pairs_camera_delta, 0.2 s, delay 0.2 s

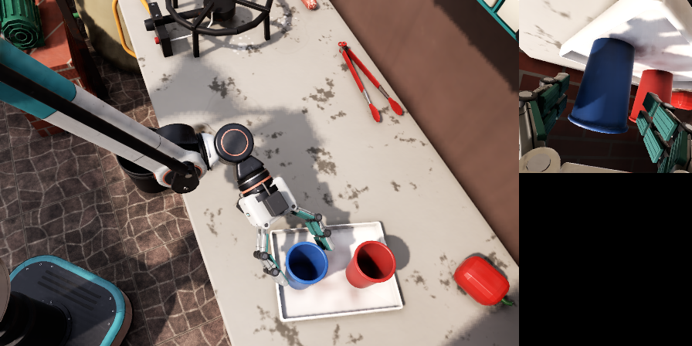R 81 164 705, 52 85 5, 80 -50 32, 98. Camera 770, 5 -48 -88

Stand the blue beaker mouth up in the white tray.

position x=-32 y=-64 z=-24
